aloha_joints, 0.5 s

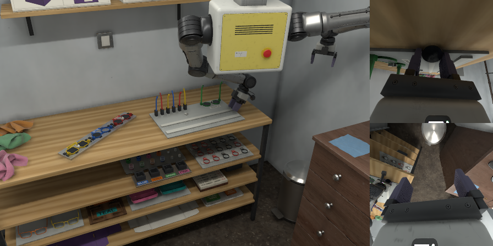R joints 53 111 -79 129 85 -64 56, 241 -520 306, 0 0 -100, -57 -82 0, 94. L joints 46 -8 -102 67 56 -100 5, 313 -68 24, -15 47 -87, -98 -17 7, 42. Torso joints 499. Base. Camera -1389 459 959, 85 -12 -51, -14 -99 0
[0.797, -0.141, -1.774, 1.173, 0.981, -1.752, 0.082, 0.44, 0.923, 1.941, -1.375, 2.259, 1.480, -1.110, 0.971, 1.00, 0.499, 0.000, 0.000, 0.000]

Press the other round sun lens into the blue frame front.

[0.810, -0.127, -1.759, 1.222, 0.992, -1.783, 0.105, 0.38, 0.923, 1.940, -1.375, 2.260, 1.481, -1.110, 0.971, 1.00, 0.499, 0.000, 0.000, 0.000]
